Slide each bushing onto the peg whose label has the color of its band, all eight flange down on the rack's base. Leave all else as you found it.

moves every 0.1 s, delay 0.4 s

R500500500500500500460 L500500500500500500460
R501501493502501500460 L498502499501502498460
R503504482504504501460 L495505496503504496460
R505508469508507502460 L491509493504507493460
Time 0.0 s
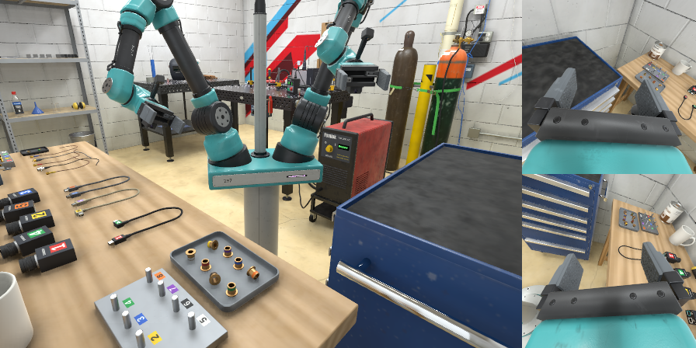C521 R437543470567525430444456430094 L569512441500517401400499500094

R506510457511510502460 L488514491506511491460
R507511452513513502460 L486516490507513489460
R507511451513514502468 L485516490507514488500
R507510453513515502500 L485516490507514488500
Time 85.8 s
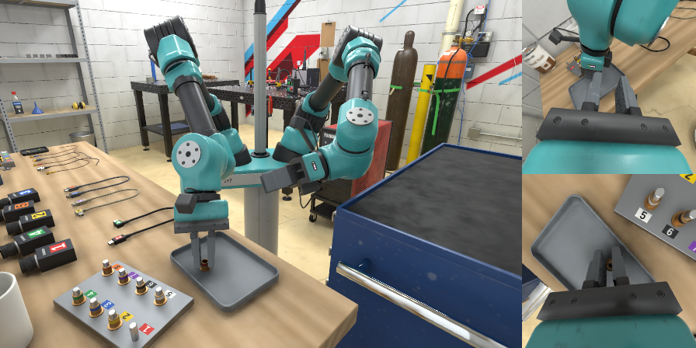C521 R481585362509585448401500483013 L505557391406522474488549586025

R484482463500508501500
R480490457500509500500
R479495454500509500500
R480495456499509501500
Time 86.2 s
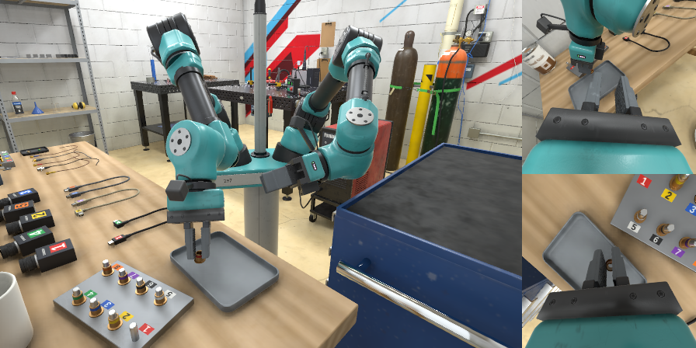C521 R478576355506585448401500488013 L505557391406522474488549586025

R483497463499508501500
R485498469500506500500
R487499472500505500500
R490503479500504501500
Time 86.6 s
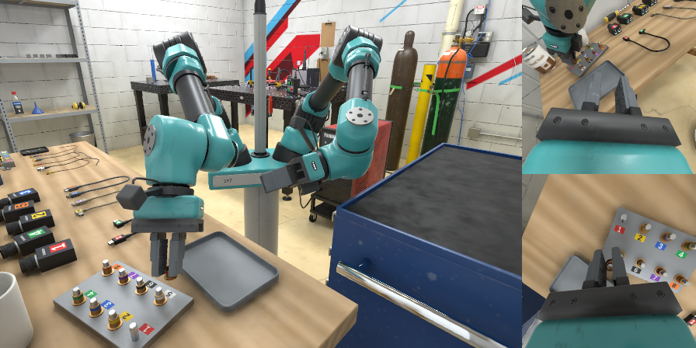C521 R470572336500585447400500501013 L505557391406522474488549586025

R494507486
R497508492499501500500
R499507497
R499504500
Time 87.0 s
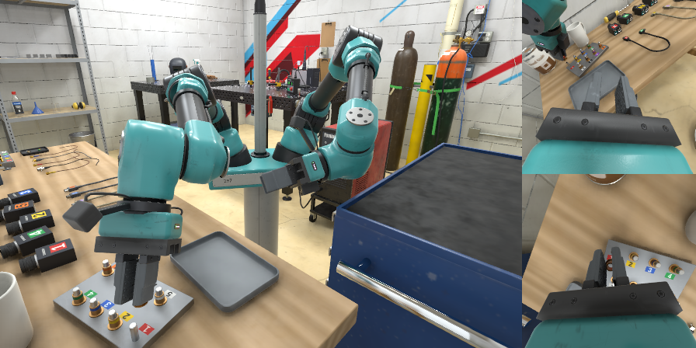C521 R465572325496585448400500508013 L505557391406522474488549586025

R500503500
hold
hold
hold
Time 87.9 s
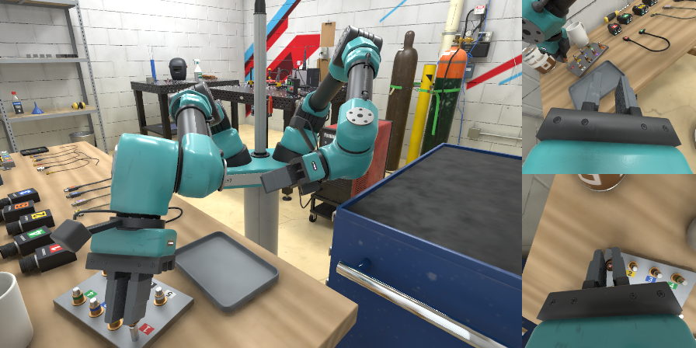C521 R464575323495585447400500509013 L505557391406522474488549586025

R500506500
R500508500
R500510500
R500509500
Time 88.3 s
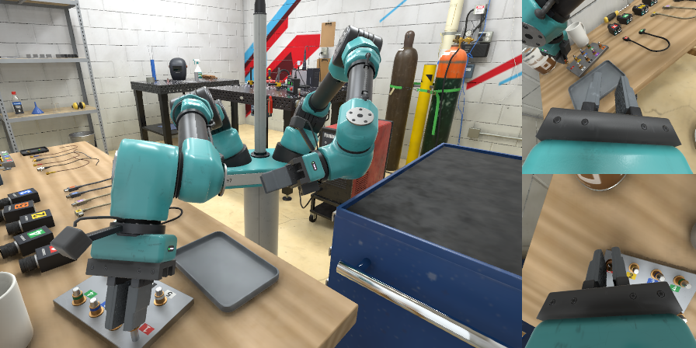C521 R464577322495585447400500509013 L505557391406522474488549586025

R500509500
R500507500
R500505500
R500503500
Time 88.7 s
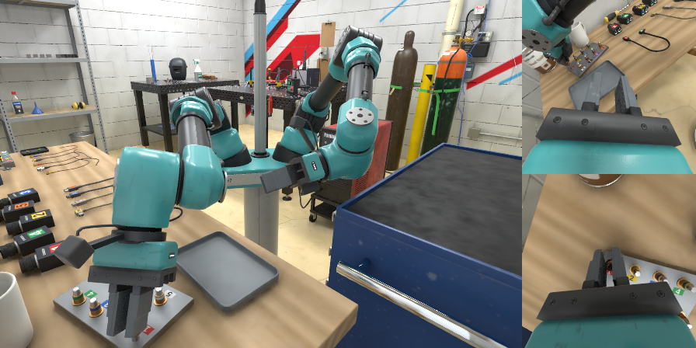C521 R464581322495585447400500509013 L505557391406522474488549586025

hold
hold
R500502500501500500512
hold
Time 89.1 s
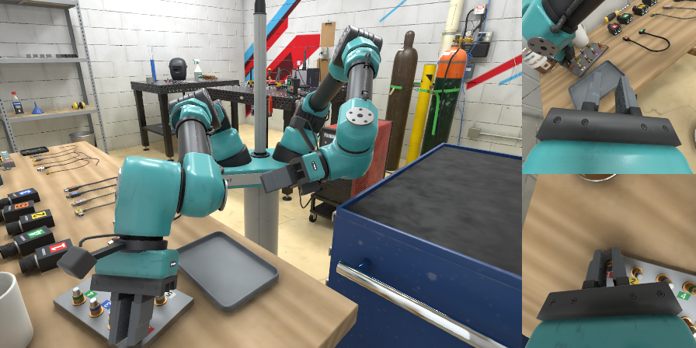C521 R464583322495585447400500509013 L505557391406522474488549586025

R500502500500500500500
R500499500
R500494500
R499486501
R494479507501503500500
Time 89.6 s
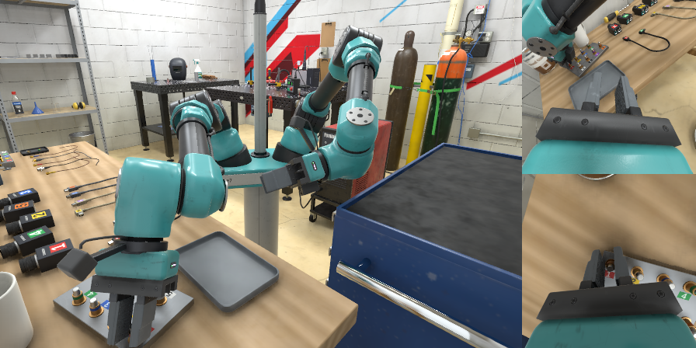C521 R464584322495585448400500509025 L505557391406522474488549586025

R486476517503508499500
R478479527505511498500
R472489535506512498500
R469497539506512498500
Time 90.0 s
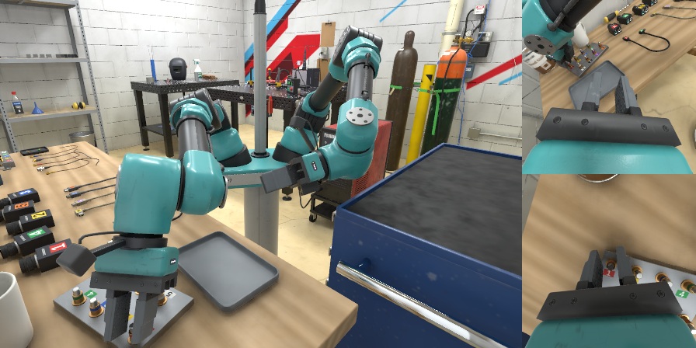C521 R464581322495585447400500509025 L505557391406522474488549586025

R469499539506512498500
R470499538507513498500
R471500537507513498500
R475503532505510499500
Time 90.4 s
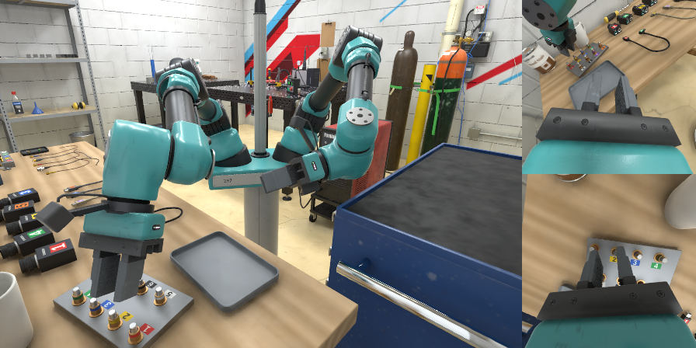C521 R453573335489589455403501526025 L505557391406522474488549586025

R483508522503506499500
R491511512
R496509504501501500500
R499506501
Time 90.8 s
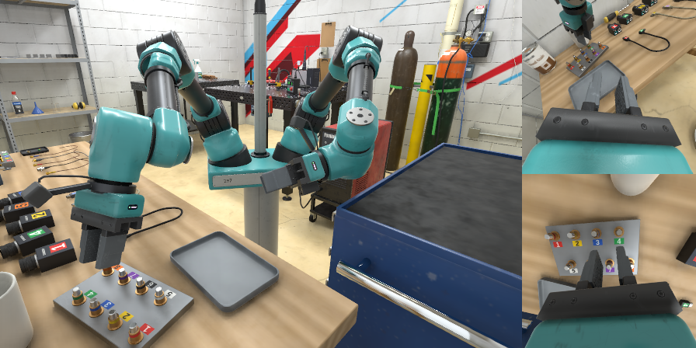C521 R441573351484592465410501543025 L505557391406522474488549586025

R500504500
hold
hold
hold
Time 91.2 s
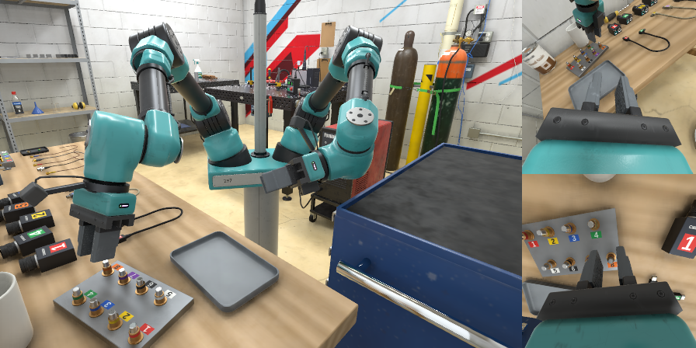C521 R437577356483593468412500547025 L505557391406522474488549586025

R501503499
R502507499501500500500
R501508500
R500506500
R500504500
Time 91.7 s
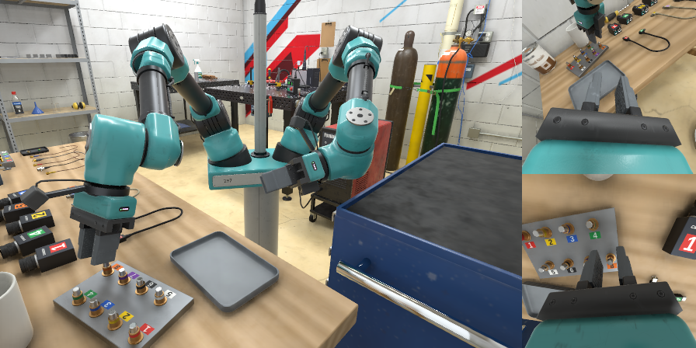C521 R437577356483593468411500547025 L505557391406522474488549586025

R500503500
hold
hold
R500500500500500500475
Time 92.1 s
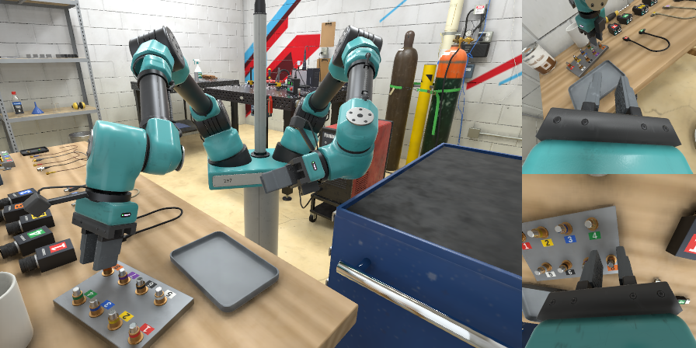C521 R437580356483594469411500547025 L505557391406522474488549586025

hold
hold
hold
hold
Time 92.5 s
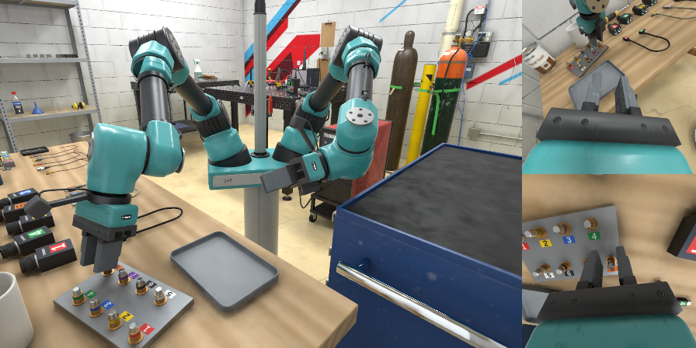C521 R437581356483594469411500547024 L505557391406522474488549586025

hold
hold
hold
R504500497
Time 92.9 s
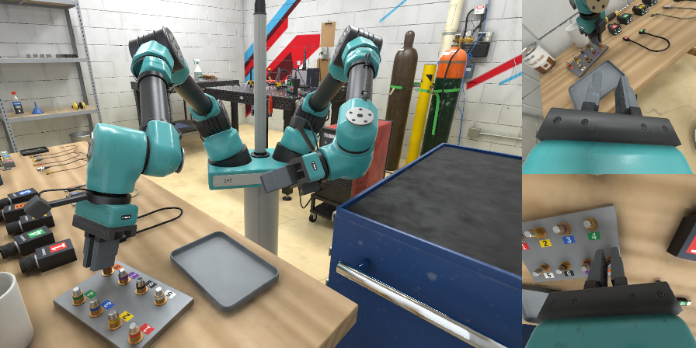C521 R437581356483594469411500547009 L505557391406522474488549586025

R509500494
R516500490500502500500
R521500489500504500500
R525500489499506499500
R526500492499508499500
R524500496499510500500
R521500498500510500500
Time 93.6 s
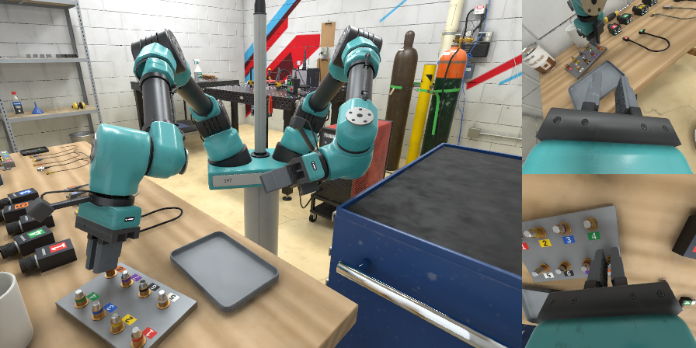C521 R440581354483594470412499548009 L505557391406522474488549586025

R518500500500509499500
R516500501500508499500
R512500502500507500500
R509500502500505500516
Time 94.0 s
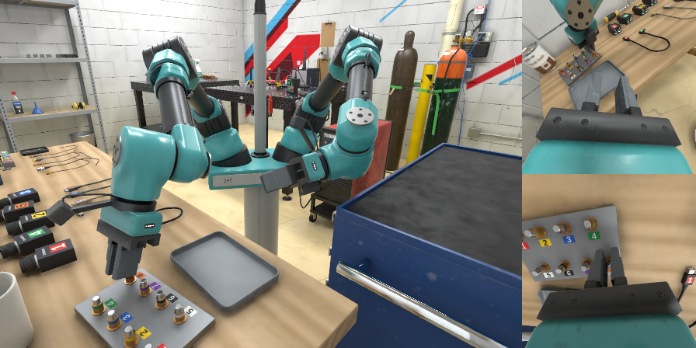C521 R451581351478593472419499559009 L505557391406522474488549586025

R505500501
R502500500500501499500
R500500500
L500500500
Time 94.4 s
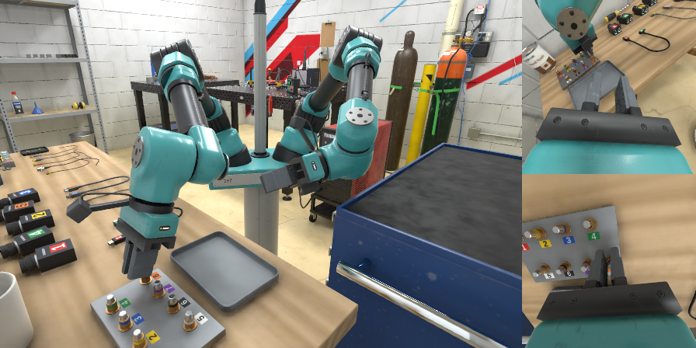C521 R456581352475594475426499568009 L505557391406522474488549586025

hold
hold
R500489502
R500477507
